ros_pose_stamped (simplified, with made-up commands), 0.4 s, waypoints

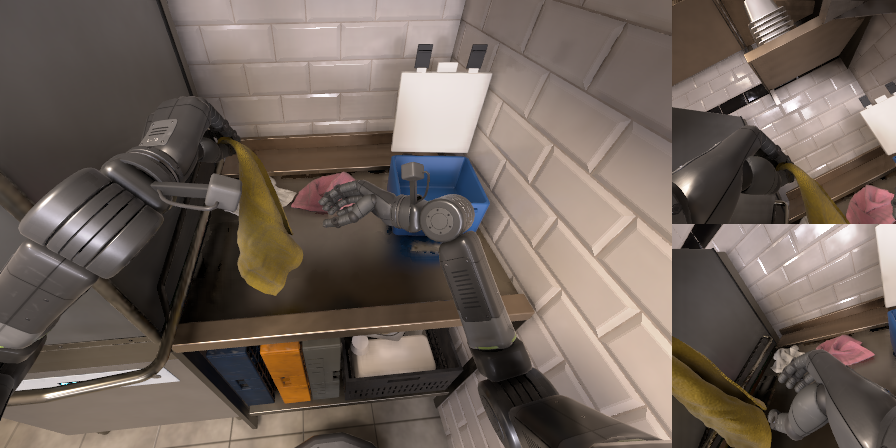R 488 -33 1080, -1 91 -42, 100 1 0, 39, tips 15 20 124, 21 74 126, 4 74 125, -13 75 122, -27 77 109. L 468 111 1252, 71 -25 -66, -68 -1 -73, 0, tips 15 -41 125, 22 -52 126, 3 -50 126, -12 -47 122, -28 -49 109. Base. Head -6 46. Camera 72 -7 1476, 69 -7 -72, -10 -100 0
right_pose: {position: {x: 0.4881, y: -0.0330, z: 1.0803}, orientation: {x: -0.595, y: -0.598, z: -0.378, w: 0.383}}
right_gripper: {position: 0.0393}
right_thumb: {thumb_x: 0.0148, thumb_y: 0.0198, thumb_z: 0.1241}
right_index: {index_x: 0.0213, index_y: 0.0744, index_z: 0.1256}
right_middle: {middle_x: 0.0038, middle_y: 0.0740, middle_z: 0.1250}
right_ring: {ring_x: -0.0128, ring_y: 0.0747, ring_z: 0.1217}
right_little: {little_x: -0.0272, little_y: 0.0765, little_z: 0.1093}
left_pose: {position: {x: 0.4677, y: 0.1105, z: 1.2515}, orientation: {x: -0.610, y: 0.676, z: -0.362, w: 0.200}}
left_gripper: {position: 0.0000}
left_thumb: {thumb_x: 0.0147, thumb_y: -0.0408, thumb_z: 0.1253}
left_index: {index_x: 0.0221, index_y: -0.0522, index_z: 0.1263}
left_middle: {middle_x: 0.0032, middle_y: -0.0502, middle_z: 0.1257}
left_ring: {ring_x: -0.0124, ring_y: -0.0469, ring_z: 0.1220}
left_little: {little_x: -0.0280, little_y: -0.0487, little_z: 0.1092}
base: {forward: 0.0000, left: 0.0000, turn_left: 0.000}
head: {pan: -0.098, tilt: 0.798}

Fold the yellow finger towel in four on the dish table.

right_pose: {position: {x: 0.4893, y: -0.0200, z: 1.0735}, orientation: {x: -0.595, y: -0.598, z: -0.378, w: 0.382}}
right_gripper: {position: 0.0281}
right_thumb: {thumb_x: 0.0153, thumb_y: 0.0253, thumb_z: 0.1236}
right_index: {index_x: 0.0213, index_y: 0.0698, index_z: 0.1251}
right_middle: {middle_x: 0.0038, middle_y: 0.0720, middle_z: 0.1250}
right_ring: {ring_x: -0.0128, ring_y: 0.0707, ring_z: 0.1217}
right_little: {little_x: -0.0272, little_y: 0.0737, little_z: 0.1093}
left_pose: {position: {x: 0.4678, y: 0.1106, z: 1.2515}, orientation: {x: -0.610, y: 0.676, z: -0.362, w: 0.200}}
left_thumb: {thumb_x: 0.0195, thumb_y: -0.0806, thumb_z: 0.1040}
left_index: {index_x: 0.0182, index_y: -0.0278, index_z: 0.1146}
left_middle: {middle_x: 0.0048, middle_y: -0.0395, middle_z: 0.1201}
left_ring: {ring_x: -0.0124, ring_y: -0.0475, ring_z: 0.1219}
left_little: {little_x: -0.0279, little_y: -0.0486, little_z: 0.1092}
head: {pan: -0.097, tilt: 0.799}
